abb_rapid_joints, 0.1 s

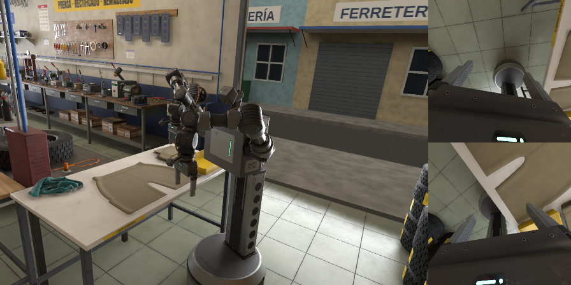R joints 152 20 -119 129 -48 42 -159, 364 -139 280, 0 0 -100, -2 -100 0, 110. L joints 132 26 -128 88 -75 38 143, 564 290 247, 0 0 -100, -2 -100 0, 110. Torso joints 640. Base. Camera 1107 1141 757, -60 -75 -29, -79 61 7
T_ROB_R: MoveAbsJ [152.0,19.7,-119.0,129.0,-48.3,41.7,-159.1], vmax, fine, tool0;
T_ROB_R: g_MoveTo 110.0;
T_ROB_L: MoveAbsJ [132.1,26.4,-128.5,87.8,-74.8,37.5,142.7], vmax, fine, tool0;
T_ROB_L: g_MoveTo 110.0;
Set_torso [639.8];
Set_base [0.0,0.0,0.0];

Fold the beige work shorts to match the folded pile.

T_ROB_R: MoveAbsJ [151.3,20.4,-120.1,127.8,-51.8,40.6,-151.8], vmax, fine, tool0;
T_ROB_R: g_MoveTo 107.0;
T_ROB_L: MoveAbsJ [132.1,25.7,-128.2,88.2,-72.1,37.3,133.9], vmax, fine, tool0;
T_ROB_L: g_MoveTo 107.0;
